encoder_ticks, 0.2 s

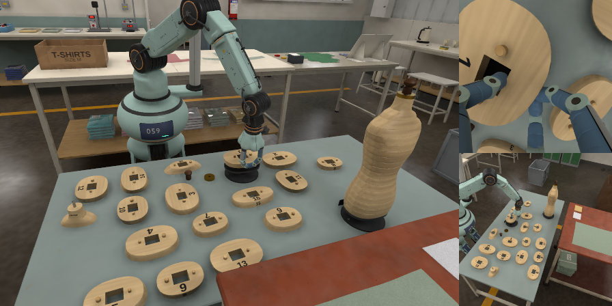R joints -33 48 91 -1 41 33, 411 303 79, -12 0 -99, 99 1 -12, 23, tips 0 -45 146, 5 4 145, -6 4 145. Torso joints 275. Base. Camera 1237 -63 635, -82 29 -49, 31 95 3
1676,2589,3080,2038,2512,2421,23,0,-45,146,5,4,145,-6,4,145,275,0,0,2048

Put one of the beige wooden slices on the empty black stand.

1676,2595,3077,2040,2510,2419,8,0,-20,140,-10,-10,133,11,-13,130,275,0,0,2048
